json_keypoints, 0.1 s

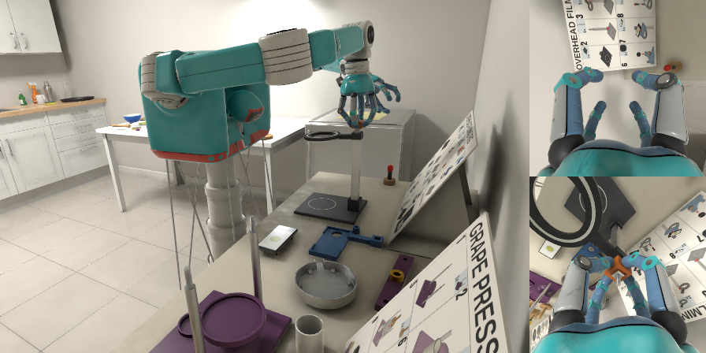R 458 -26 265, 5 -2 -100, 99 -10 5, 19, tips 0 -16 121, 17 0 121, 0 17 122, -16 0 121. L 514 266 272, 65 -48 -59, -76 -49 -43, 56, tips 0 34 123, 35 0 123, 0 -35 123, -35 0 123. Base. Camera 579 -917 441, -39 86 -34, 92 39 -6
{"right": {"points": [451.9, -23.5, 385.0, 438.3, -23.7, 264.1, 477.1, -27.6, 266.1], "thumb": [0.0, -15.7, 121.4], "index": [16.5, 0.0, 121.4], "middle": [0.0, 16.7, 121.6], "ring": [-16.0, 0.0, 121.5]}, "left": {"points": [436.5, 323.6, 343.7, 485.2, 247.5, 256.2, 542.7, 284.6, 288.7], "thumb": [0.0, 34.2, 122.8], "index": [34.9, 0.0, 122.9], "middle": [0.0, -34.9, 122.9], "ring": [-35.2, 0.0, 122.6]}, "base": [0.0, 0.0, 0.000]}

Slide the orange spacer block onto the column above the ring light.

{"right": {"points": [451.9, -24.1, 373.6, 445.8, -25.1, 253.1, 469.9, -27.5, 254.3], "thumb": [0.0, 12.3, 100.5], "index": [-21.5, -1.0, 89.4], "middle": [0.0, -22.2, 88.6], "ring": [22.0, -1.0, 88.5]}, "left": {"points": [436.4, 323.6, 343.7, 485.2, 247.5, 256.2, 542.7, 284.7, 288.7], "thumb": [0.0, 33.7, 122.8], "index": [34.8, 0.0, 123.0], "middle": [0.0, -34.7, 122.9], "ring": [-35.1, 0.0, 122.7]}}
